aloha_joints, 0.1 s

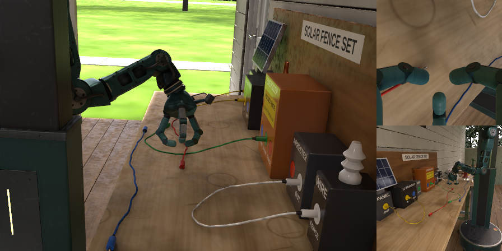R joints 52 2 108 -28 -86 163, 159 -320 71, -60 -10 -79, -53 79 30, 30, tips 0 -23 137, 20 12 137, -20 11 136. Torso joints 759. Base. Camera -857 -348 469, 95 1 -32, 3 -100 5
[0.907, 0.040, 1.891, -0.483, -1.495, 2.850, 0.20, 0.000, -0.023, 0.137, 0.020, 0.012, 0.137, -0.020, 0.011, 0.136, 0.759, 0.000, 0.000, 0.000]

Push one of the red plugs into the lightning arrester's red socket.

[0.905, 0.041, 1.890, -0.484, -1.496, 2.851, 0.20, 0.000, -0.023, 0.137, 0.020, 0.012, 0.137, -0.020, 0.012, 0.136, 0.759, 0.037, 0.000, -0.001]
